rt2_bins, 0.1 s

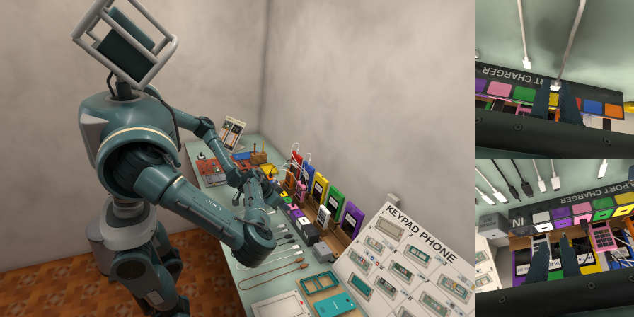R 524 -113 938, 70 -1 -71, 0 100 -1, 18. L 521 42 844, 71 1 -71, -1 100 0, 15. Base. Camera 93 -766 1584, 29 81 -51, 95 -32 3

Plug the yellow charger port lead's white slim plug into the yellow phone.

0 121 143 124 128 128 128 214 124 145 136 128 128 128 255 128 128 128
